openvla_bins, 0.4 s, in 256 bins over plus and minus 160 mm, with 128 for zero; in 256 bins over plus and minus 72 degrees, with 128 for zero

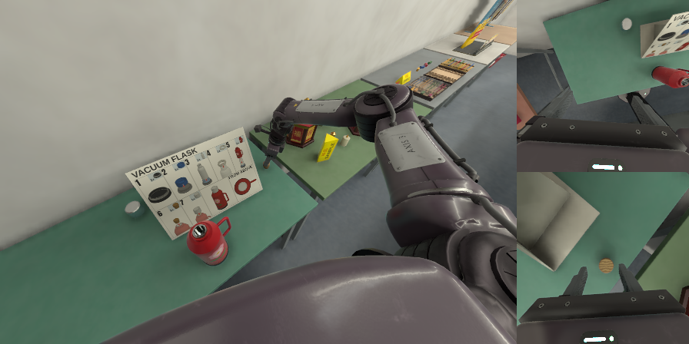R 42 -64 814, -24 55 80, 21 -77 60, 58. L -538 88 194, 0 61 79, 95 -24 19, 110. Base. Head -18 52. Camera 678, 0 -61 -79

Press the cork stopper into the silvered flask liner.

129 128 137 128 127 128 135 128 128 128 128 128 128 255 128 128 128 128 128
